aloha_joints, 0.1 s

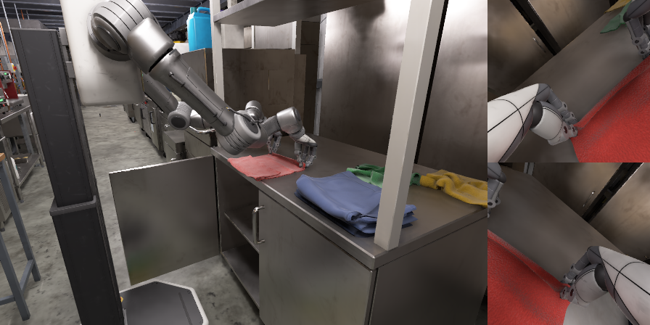R joints 40 14 -43 68 14 -62 43, 746 -97 885, -4 -1 -100, 100 8 -4, 0, tips 17 39 135, 26 55 136, 5 55 137, -11 51 131. L joints 34 12 -31 71 10 -64 32, 738 133 884, -4 0 -100, -100 9 4, 0, tips 16 -38 135, 24 -55 136, 7 -54 137, -11 -52 132. Torso joints 892. Base. Camera 15 -986 1280, 42 85 -32, 89 -45 -2
[0.598, 0.206, -0.535, 1.238, 0.172, -1.110, 0.565, 0.00, 0.016, -0.038, 0.135, 0.024, -0.055, 0.136, 0.007, -0.054, 0.137, -0.011, -0.052, 0.132, 0.689, 0.252, -0.746, 1.190, 0.243, -1.075, 0.756, 0.00, 0.017, 0.039, 0.135, 0.026, 0.055, 0.136, 0.005, 0.055, 0.137, -0.011, 0.051, 0.131, 0.892, 0.000, 0.000, 0.000]

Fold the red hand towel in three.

[0.545, 0.223, -0.528, 1.362, 0.123, -1.128, 0.584, 0.00, 0.021, -0.077, 0.116, 0.020, -0.032, 0.125, 0.005, -0.041, 0.130, -0.011, -0.052, 0.132, 0.637, 0.283, -0.736, 1.323, 0.177, -1.103, 0.788, 0.00, 0.021, 0.077, 0.117, 0.020, 0.034, 0.126, 0.005, 0.041, 0.129, -0.011, 0.052, 0.131, 0.892, 0.000, 0.000, 0.000]
